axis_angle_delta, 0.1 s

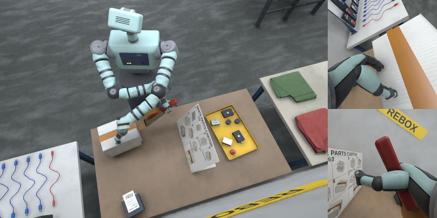R 381 252 280, 41 40 -82, 84 19 51, 3, tips 68 16 83, 22 33 57, 7 30 61. L 550 -73 226, -25 15 -96, -71 64 29, 61, tips 13 -3 105, 17 -77 105, 4 -76 105. Base. Camera 928 250 1480, -43 -3 -90, -4 100 -2

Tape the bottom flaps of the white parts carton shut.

right position: -0.7 1.8 0.6; rotation: 0.92 0.39 0.00 7.5; gripper: 0.4; thumb: 0.0 0.0 0.0; index: 0.0 0.2 -0.3; middle: 0.1 0.2 -0.6
left position: -0.2 0.3 -0.8; rotation: 0.56 0.82 0.14 1.5; gripper: 6.2; thumb: 0.0 0.0 0.0; index: 0.0 0.0 0.0; middle: -0.1 -0.3 0.3
